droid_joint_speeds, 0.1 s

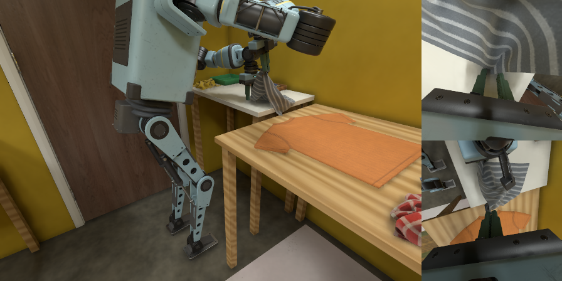R joints 72 55 -60 140 63 -102 -14, 361 -222 976, 24 0 -97, 97 -1 24, 2. L joints 64 -5 -71 79 43 -99 -19, 400 -87 816, 0 0 -100, -100 1 1, 24. Torso joints 476. Base. Camera -351 -909 1127, 46 77 -44, 84 -54 -6

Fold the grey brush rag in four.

[0.00, 0.00, 0.00, 0.00, 0.00, 0.00, 0.00, 0.97, 0.00, 0.00, 0.00, 0.00, 0.00, 0.00, 0.00, 0.82, 0.000, 0.000, 0.000, 0.00]
